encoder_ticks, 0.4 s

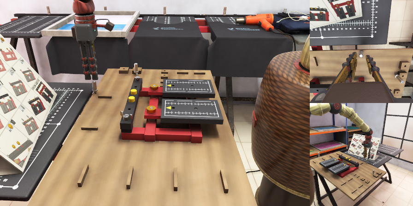R joints 5 45 23 59 0 53 -14, 773 -60 105, 0 0 -100, 17 -98 0, 32. Torso joints 261. Camera 370 729 461, 18 -85 -50, -98 -21 -1
2100,2556,2308,2715,2046,2657,1884,32,261

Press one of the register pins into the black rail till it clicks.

2099,2578,2315,2707,2046,2635,1885,32,261
